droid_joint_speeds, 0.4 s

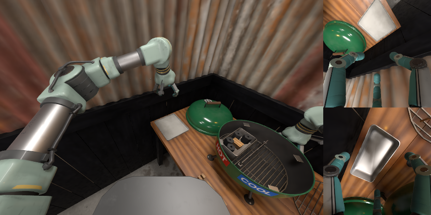R joints 44 65 -29 54 102 -114 -104, 431 -670 80, 0 0 -100, -50 87 0, 138, tips 0 -77 147, 67 38 146, -66 39 146. L joints 99 11 -80 80 111 -103 30, 609 -35 334, 39 -17 -91, -25 93 -28, 67, tips 0 42 147, 36 -21 147, -36 -21 146. Torso joints 338. Base. Head 0 40. Camera 111 -3 640, 76 0 -65, 0 -100 0

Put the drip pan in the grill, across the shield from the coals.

[-0.04, -0.03, 0.01, -0.04, -0.05, 0.08, -0.06, 0.03, 0.000, 0.000, 0.000, 0.000, 0.000, 0.000, 0.000, 0.000, 0.000, 0.00, 0.00, 0.00, 0.00, 0.00, 0.00, 0.00, 0.53, 0.000, 0.000, 0.000, 0.000, 0.000, 0.000, 0.000, 0.000, 0.000, 0.000, 0.000, 0.000, 0.000, 0.00, 0.00]
